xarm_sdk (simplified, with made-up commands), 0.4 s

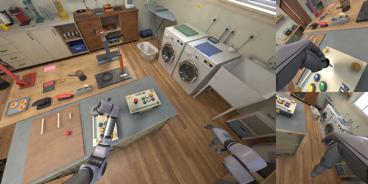R 399 -420 194, 0 0 -100, 100 0 0, 96, tips 15 -12 123, 26 105 124, 5 106 125, -16 106 122, -40 102 103. L 431 369 127, 0 0 -100, 1 -100 0, 6, tips 15 -36 124, 21 -58 125, 5 -57 125, -12 -42 56, -28 -40 51. Base. Head 11 57. Camera 228 14 855, 53 11 -84, 20 -98 0
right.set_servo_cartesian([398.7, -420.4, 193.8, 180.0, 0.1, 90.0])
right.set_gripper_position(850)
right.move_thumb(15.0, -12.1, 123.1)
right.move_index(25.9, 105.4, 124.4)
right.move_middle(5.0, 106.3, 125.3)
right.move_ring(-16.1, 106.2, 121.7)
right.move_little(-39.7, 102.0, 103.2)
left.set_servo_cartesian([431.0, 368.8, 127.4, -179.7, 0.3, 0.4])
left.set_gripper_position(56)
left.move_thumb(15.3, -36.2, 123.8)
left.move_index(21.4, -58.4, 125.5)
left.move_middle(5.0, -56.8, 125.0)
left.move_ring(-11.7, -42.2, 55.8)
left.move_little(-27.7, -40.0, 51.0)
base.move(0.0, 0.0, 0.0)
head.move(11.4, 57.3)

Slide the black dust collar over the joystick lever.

right.set_servo_cartesian([398.4, -420.5, 193.7, 180.0, 0.0, 90.0])
left.set_servo_cartesian([433.4, 366.4, 124.6, -179.9, 0.0, 0.1])
left.set_gripper_position(0)
left.move_thumb(16.3, -49.0, 119.6)
left.move_index(20.5, -52.2, 123.3)
left.move_middle(5.0, -50.4, 122.0)
left.move_ring(-11.6, -42.3, 55.7)
left.move_little(-27.5, -40.1, 50.9)
base.move(-0.1, 0.0, 0.0)
head.move(11.3, 57.3)
